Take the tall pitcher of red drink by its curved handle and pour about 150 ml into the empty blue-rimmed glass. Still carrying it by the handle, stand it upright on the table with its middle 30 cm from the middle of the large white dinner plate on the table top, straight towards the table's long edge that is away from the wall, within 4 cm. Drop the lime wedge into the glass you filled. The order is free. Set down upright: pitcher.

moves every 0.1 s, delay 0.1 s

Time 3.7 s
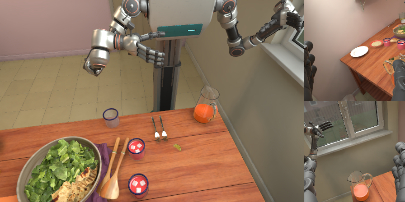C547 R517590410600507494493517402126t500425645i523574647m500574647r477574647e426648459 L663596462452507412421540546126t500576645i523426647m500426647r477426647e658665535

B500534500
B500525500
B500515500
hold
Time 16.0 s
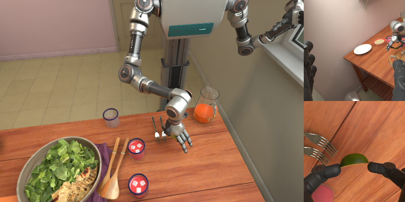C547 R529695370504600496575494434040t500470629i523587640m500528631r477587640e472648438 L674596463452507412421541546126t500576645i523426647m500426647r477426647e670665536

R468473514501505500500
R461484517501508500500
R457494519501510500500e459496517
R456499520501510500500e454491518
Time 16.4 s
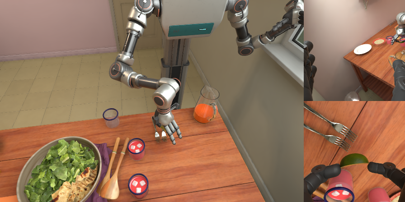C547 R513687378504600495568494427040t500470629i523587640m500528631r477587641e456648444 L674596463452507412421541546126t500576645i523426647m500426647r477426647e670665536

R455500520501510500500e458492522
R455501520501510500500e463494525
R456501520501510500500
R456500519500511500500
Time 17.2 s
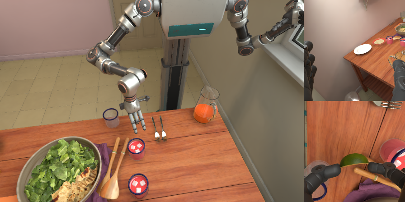C547 R473688395502600495541494409040t500470629i523587640m500528631r477587641e424638469 L674596463452507412421541546126t500576645i523426647m500426647r477426647e670665536

R456500520500510500500
R456500520501510500500
R456501519501510500500
R457502519500510500500
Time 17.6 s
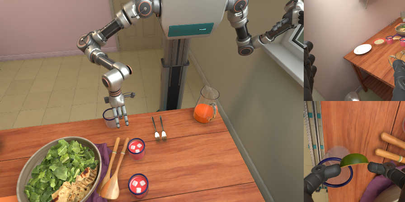C547 R454688404502600495527495404040t500470629i523587640m500528631r477587641e411625482 L674596463452507412421541546126t500576645i523426647m500426647r477426647e670665536

R460504518500510500500
R473511512501507500500
R487519506
R496520502500501501500
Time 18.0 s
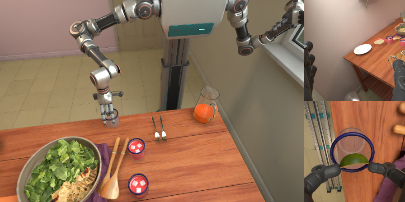C547 R442691410502600495517495402040t500470629i523587640m500528631r477587641e405615488 L674596464452507412421541546126t500576645i523426647m500426647r477426647e670665536

R499517500
R500510500
R500503500
hold
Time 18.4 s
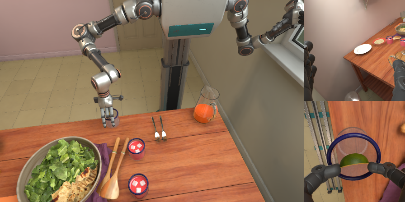C547 R441697410501600495516495401040t500470629i523587640m500528631r477587641e406619489 L674596463452507412421541546126t500576645i523426647m500426647r477426647e670665536

hold
Rm500496499
Rt500501500m500499500
Rt500499500m500501500
Rt500498500
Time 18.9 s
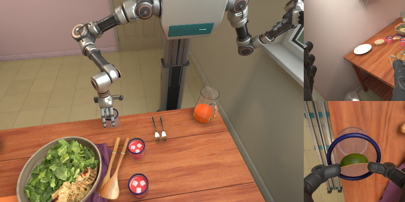C547 R441697410501600495516495401040t500470629i523587640m500528631r477587641e406619489 L674596463452507412421541546126t500576645i523426647m500426647r477426647e670665536

Rt500497500m500502500
Rt500495501i500506496m500505501r500506496
Ri500510494r500511493
Ri500512492r500512492
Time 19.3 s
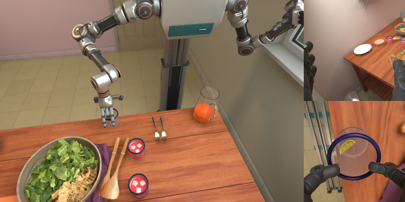C547 R441697410501600495516495401046t500467629i523590639m500531631r477589639e406619489 L674596463452507412421541546126t500576645i523426647m500426647r477426647e670665536

Ri500509493r500510493
Ri500505496r500505495
Ri500504496r500503497
Ri500503498r500504497
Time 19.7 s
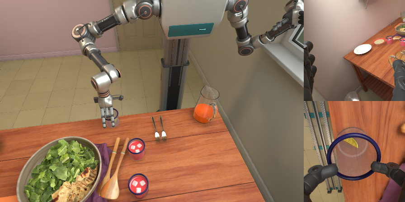C547 R441697410501600495516495401050t500465630i523599633m500533632r477599632e406619489 L674596463452507412421541546126t500576645i523426647m500426647r477426647e670665536

R500499500i500504496
R501493500
R503486500t500498503i500502498m500503504
R504477499t500494509i500501499m500507511
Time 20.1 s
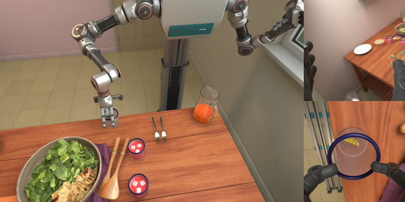C547 R442695410501600495516495401050t500465630i523602630m500533632r477603629e406617489 L674596463452507412421541546126t500576645i523426647m500426647r477426647e670665536

R505473499500500499500t500491513m500506512
R505477499m500507510
R503484500m500504504
R501491500
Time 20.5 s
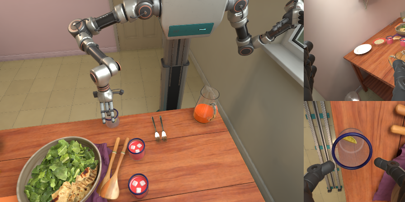C547 R444685410501600495516495401068t500456642i523602629m500542645r477603629e404611487 L674596463452507412421541546126t500576645i523426647m500426647r477426647e670665536

hold
R500500500
hold
hold
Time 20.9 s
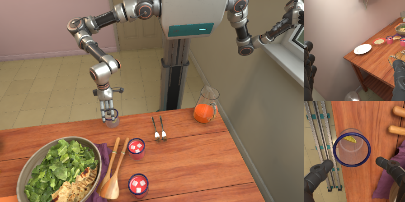C547 R444683410501600495516495401071t500455644i523602629m500543645r477603629e404610487 L674596463452507412421541546126t500576645i523426647m500426647r477426647e670665536

Rr500499501
Rt500495502i500496504m500504502r500496504
Rt500485503i500487509m500514503r500487510
Rt500475503i500478515m500524503r500479515
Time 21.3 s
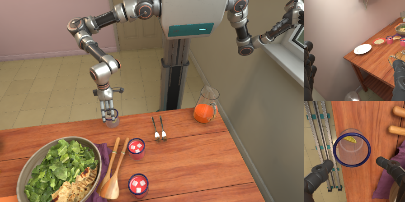C547 R444683410501600495516495401079t500451645i523599632m500548647r477599632e404610487 L674596463452507412421541546126t500576645i523426647m500426647r477426647e670665536

Rt500476501i500475514m500524500r500479513
Rt500479498m500515499r500481509
Rm500509499r500488505
Rm500505499
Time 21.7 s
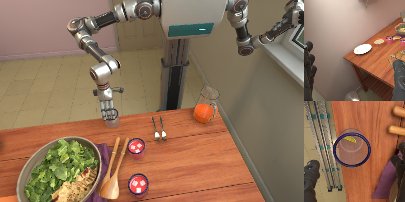C547 R444683410501600495516495401126t500426646i523575646m500571647r477576646e404610487 L674596463452507412421541546126t500576645i523426647m500426647r477426647e670665536

Rt500498499
R501500500t500503500i500496501m500498500r500496501
R506499498500500498500t500509500i500490501m500492500r500491500
R513499497501500495500t500512500i500487500m500488500r500488500
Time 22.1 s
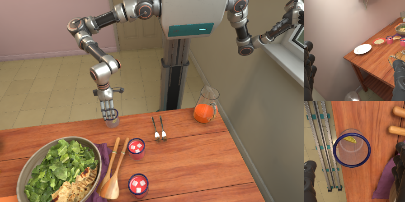C547 R445683409502600495516495401126t500428645i523571647m500571647r477570647e404611487 L674596463452507412421541546126t500576645i523426647m500426647r477426647e670665536

R523498495502499491500t500511500i500489500m500489500r500489500
R531497492502499489500t500509499i500490499m500490499r500489499
R536497491503500487500t500507500i500489500m500490500r500489500
R540497490503500485500t500506500i500489500m500489500r500489500
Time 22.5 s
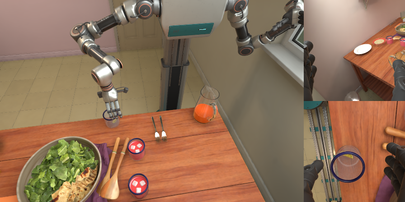C547 R458682406518598499516496401100t500439645i523556647m500557647r477556647e408620484 L674596463452507412421541546126t500576645i523426647m500426647r477426647e670665536

R541496490503499484500t500506500i500488500m500488500r500488500
R541496491503499484500t500507500i500488500m500489500r500488500
R541497491503499485500t500508500i500488500m500489500r500488500
R541497491503500485500t500509500i500488500m500488500r500488500
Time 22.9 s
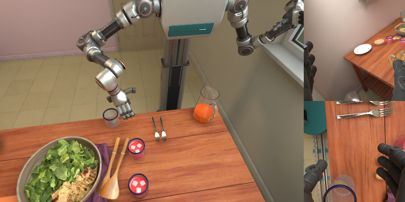C547 R474681403538592503516496401083t500445645i523544647m500545647r477544647e413629479 L674596463452507412421541546126t500576645i523426647m500426647r477426647e670665536

R541497490503500484500t500510500i500488500m500488500r500488500e521525487
R541497490503499484500t500510500i500489500m500488500r500489500e523525487
R540497491503499485500t500510500i500495500m500495500r500495500
R540497491503500485500t500510500i500495500m500495500r500496500
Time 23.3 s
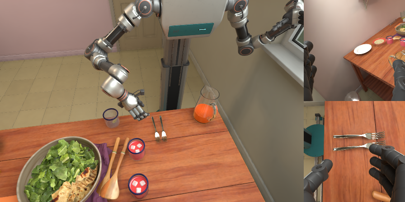C547 R495679398561579508517498401058t500456646i523530647m500532647r477530647e425642471 L674596463452507412421541546126t500576645i523426647m500426647r477426647e670665536

R541498490503500484500t500511500m500496500
R541498491503500484500t500511500i500498500r500498500
R541497491503500485500t500504499i500497499m500497499r500496499
R541498491503499485500t500512497i500493498m500493498r500492498
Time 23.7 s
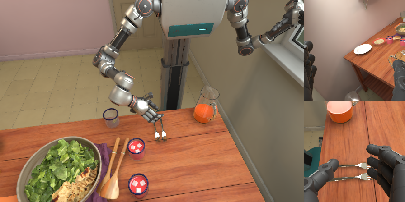C547 R514677394577562512517499401044t500467646i523528647m500528647r477528647e436650466 L674596463452507412421541546126t500576645i523426647m500426647r477426647e670665536

R541498490503499485500t500504499i500500499m500500499r500499500
R541498490503500485500t500508499i500498500m500497500r500498500
R541497491503500484500t500499501i500504501m500503501r500504501
R542498492503500484500
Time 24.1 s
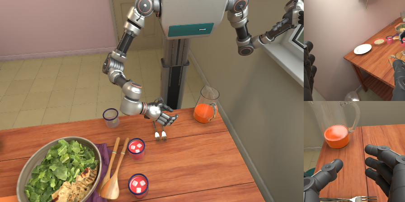C547 R533676390590541516518499402035t500473644i523526646m500525646r477525646e450657461 L674596463452507412421541546126t500576645i523426647m500426647r477426647e670665536

R543499493503500485500
R543501494503500486500
R543506498503500487500
R543509503502500489500
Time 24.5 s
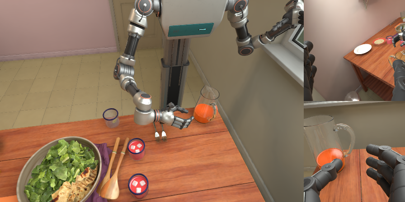C547 R552676388596520518519500402039t500471645i523528646m500527647r477528647e465662457 L674596463452507412421541546126t500576645i523426647m500426647r477426647e670665536

R539511506501500491500
R533511507501500493500
R524508506501500495500
R515505504501500496500
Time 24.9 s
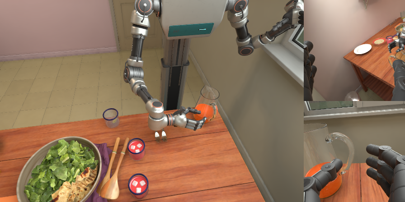C547 R567680390598508519519500402039t500471645i523528646m500527647r477528647e477666458 L674596463452507412421541546126t500576645i523426647m500426647r477426647e670665536

R507503501
hold
hold
hold
R508505503t500501500r500499500
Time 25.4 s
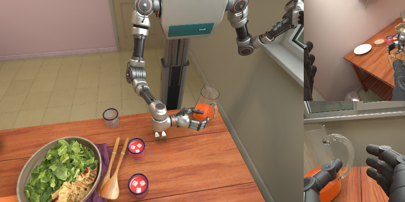C547 R569681390598507519519500402039t500471645i523528646m500527647r477528647e479666458 L674596463452507412421541546126t500576645i523426647m500426647r477426647e670665536

R516509505t500506499i500497500m500497500r500497500
R522511506500499500500t500502500i500498500m500498500r500498500
R525512507t500505499i500498500m500497500r500498500
R523509507t500511497i500494499m500494499r500494499
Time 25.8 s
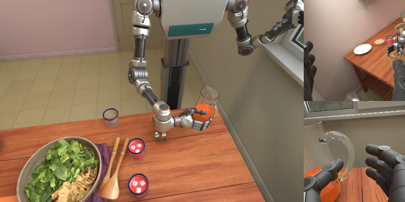C547 R576685393598506520520500402035t500473645i523526646m500526647r477526647e485667458 L674596463452507412421541546126t500576645i523426647m500426647r477426647e670665536

R520505506t500502500i500498500m500498500r500497500
R516503505t500503501i500496500m500495500r500495500
R514501504t500502502i500497501m500496501r500496501
R508500502t500503501i500496500m500496500r500496500
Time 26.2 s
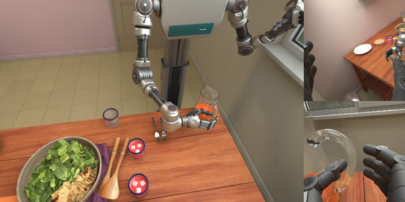C547 R585687395598506520520500402026t500478644i523523646m500522646r477522646e490668459 L674596463452507412421541546126t500576645i523426647m500426647r477426647e670665536

Rt500504500i500496500m500495500r500495500
Rt500505500i500495500m500495500r500495500
Rt500505500m500495500r500495500
Rt500505500i500496500m500495500r500495500
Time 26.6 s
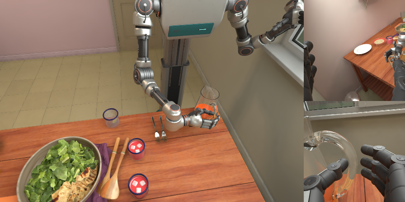C547 R586687395598507520520500402017t500482645i523518646m500516647r477516647e490668459 L674596463452507412421541546126t500576645i523426647m500426647r477426647e670665536

Rt500499500i500495500m500495500r500495500
Rt500499500i500495500m500495500r500495500
Ri500495500m500499500r500495500
Ri500495500r500495500
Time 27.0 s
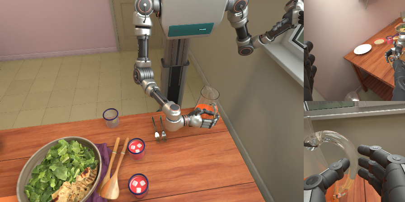C547 R586687395598507520520500402013t500482645i523513647m500512647r477511647e490668459 L674596463452507412421541546126t500576645i523426647m500426647r477426647e670665536

Ri500495500r500495500
Ri500495500r500495500
Rt500506498i500498499m500496499r500497499
Rt500517493i500493496m500491496r500493496
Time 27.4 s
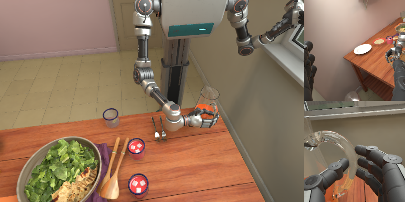C547 R586687395598507520520500402013t500482645i523509647m500513647r477507647e490668459 L674596463452507412421541546126t500576645i523426647m500426647r477426647e670665536

Rt500527486i500488494m500486494r500488493
Rt500529484i500486493m500485493r500486492
Rr500486493
hold
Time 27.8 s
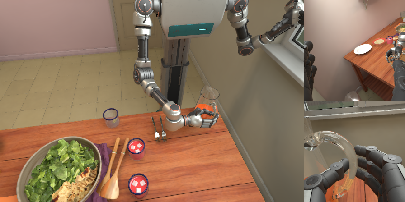C547 R586687396598507520520500402008t500485644i523508646m500510646r477506646e490668459 L674596463452507412421541546126t500576645i523426647m500426647r477426647e670665536

R500499500503499501500t500527486
R500497500507499502500
R500493500511500502500
R500490500514500502500
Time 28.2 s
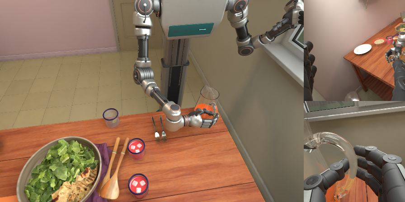C547 R586687395598507521521505402008t500485644i523507645m500510646r477507646e490668458 L674596463452507412421541546126t500576645i523426647m500426647r477426647e670665536

R499489500515500503500i500490496r500482492
R498487500515500503500t500526486i500493497r500479490
R496480500513502502500i500495498m500485493r500476488
R493472500509503501500i500498499m500484493r500473487
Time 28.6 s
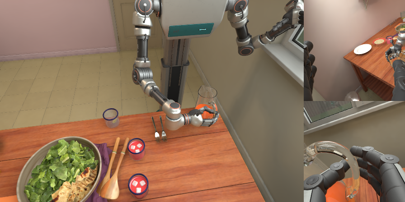C547 R585682395597507522519527406008t500486644i523502644m500511646r477514649e487667458 L674596463452507412421540546126t500576645i523426647m500426647r477426647e670665536

R488466501506504501500
R485461501503505500500
R481461501502505500500
R478462500501506500500
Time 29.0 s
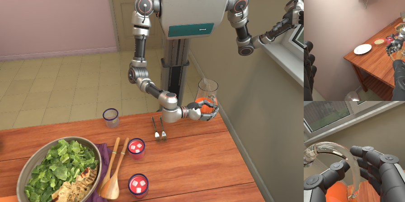C547 R580667395599507515512530406008t500486644i523503644m500511646r477513648e478668461 L674596463452507412421541546126t500576645i523426647m500426647r477426647e670665536

R472467500501507500500
R465472501501508500500r500472486
R459479501500509500500
R455484500499510500500
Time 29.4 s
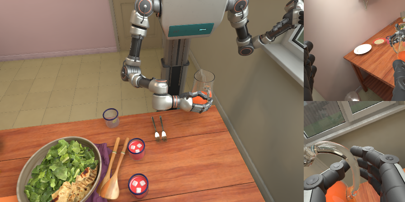C547 R569655395600508505502528404008t500486644i523503644m500511646r477513648e469668465 L674596463452507412421540546126t500576645i523426647m500426647r477426647e670665536

R453488500499510501500
R452490500499510501500i500498499
R452490500499510500500
R452490500499510500500e476496526
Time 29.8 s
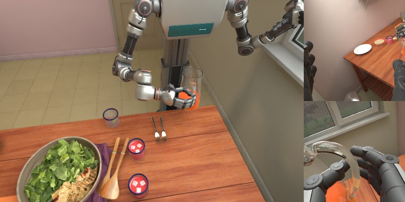C547 R545649394599509486485522404008t500486644i523503644m500511646r477513648e451666479 L674596463452507412421541546126t500576645i523426647m500426647r477426647e670665536

R453490500498510500500
R453491500498510500500i500499500
R453491500499510500500
R453490500499510500500
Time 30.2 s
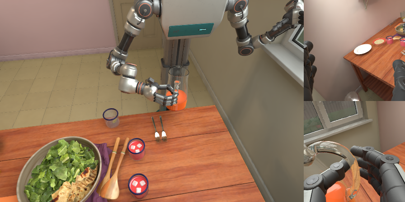C547 R526646394596508472471515405008t500486644i523503645m500511646r477513648e443664488 L674596463452507412421540546126t500576645i523426647m500426647r477426647e670665536

R452491500498510501500r500472485
R452491500498510502500
R453492500498509502500
R453493499497509502500
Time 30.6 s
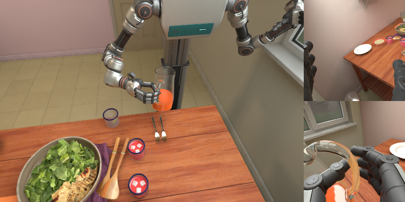C547 R502642393589509456455507411008t500486644i523504645m500511646r477512648e435660502 L674596463452507412421541546126t500576645i523426647m500426647r477426647e670665536

R452494499496510503500
R452495499496510503500
R452496499495509504500
R452496500495509505500
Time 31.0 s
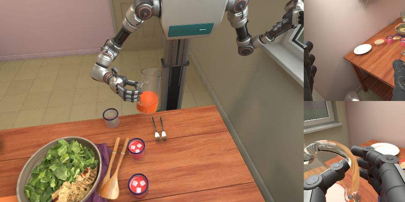C547 R481640393581509442442496418008t500486644i523504645m500511646r477512647e433658510 L674596463452507412421541546126t500576645i523426647m500426647r477426647e670665536

R452497500495510506500
R452497499494509506500
R453498499494509507500
R453498499494509507500
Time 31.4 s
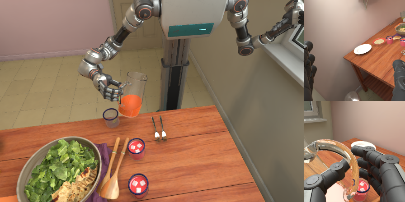C547 R459639392571510431433481428008t500486644i523504645m500511646r477512647e432657514 L674596463452507412421541546126t500576645i523426647m500426647r477426647e670665536

R452499500494509507500
R452499500493509507500
R453498500493509508500
R453498499493509508500
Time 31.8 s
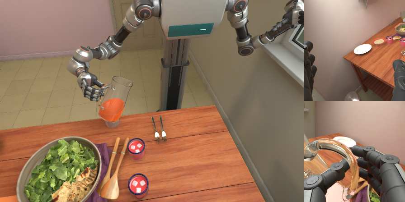C547 R437640391560510420428464441008t500486644i523505645m500511646r477511647e433657515 L674596463452507412421541546126t500576645i523426647m500426647r477426647e670665536

R454499499493509507500
R457502500493509508500
R463507500493507509500
R470512500492505510500
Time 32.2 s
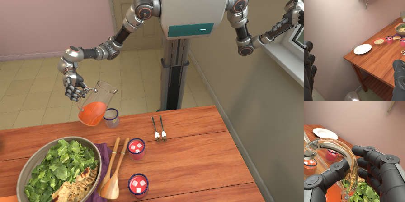C547 R417641391548507413427448456008t500485644i523505646m500511646r477510647e433658512 L674596463452507412421541546126t500576645i523426647m500426647r477426647e670665536

R479517500493503511500
R485521500494502512500
R489523500493501512500
R492523501494501511500
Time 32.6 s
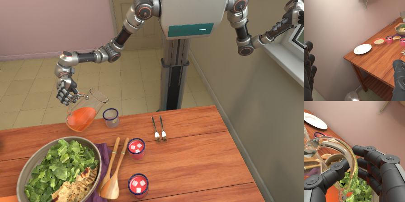C547 R407650390543505410437431465008t500485644i523506646m500510646r477508646e436661508 L674596463452507412421541546126t500576645i523426647m500426647r477426647e670665536

R494518501495501509500
R497512501497500506500
R499505500499500503500
Rt500525487i500494498m500484493r500478488
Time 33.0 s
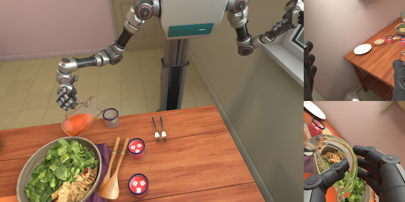C547 R405658390542504410445421471008t500485644i523507646m500510646r477507646e438662506 L673596463452507412421541546126t500576645i523426647m500426647r477426647e670665536

hold
hold
hold
hold
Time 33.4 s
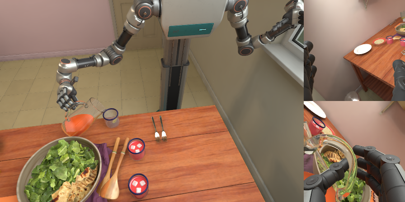C547 R405659390542504409446421471008t500485644i523506646m500510646r477506646e438662506 L674596463452507412421541546126t500576645i523426647m500426647r477426647e670665536

R501496502
hold
hold
hold
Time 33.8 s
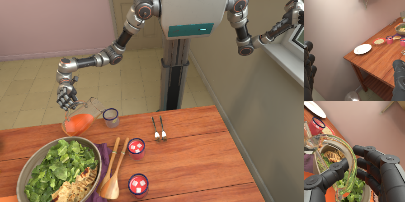C547 R405658391542505409446421471008t500485644i523506646m500509646r477506646e438662507 L674596463452507412421541546126t500576645i523426647m500426647r477426647e670665536

R501498504498501502500
R502499507497503505500
R503501509497504507500i500494497m500485493r500480489
R503500509497505508500
